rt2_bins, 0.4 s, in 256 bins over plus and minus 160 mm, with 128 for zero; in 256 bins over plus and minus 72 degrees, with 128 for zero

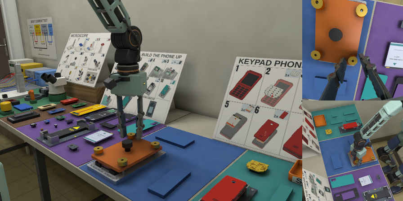R 501 77 62, 0 0 -100, -41 91 0, 39. Base. Camera 11 -464 366, 71 65 -27, 67 -74 -3

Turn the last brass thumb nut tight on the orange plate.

0 128 128 128 128 128 78 253 128 128 128
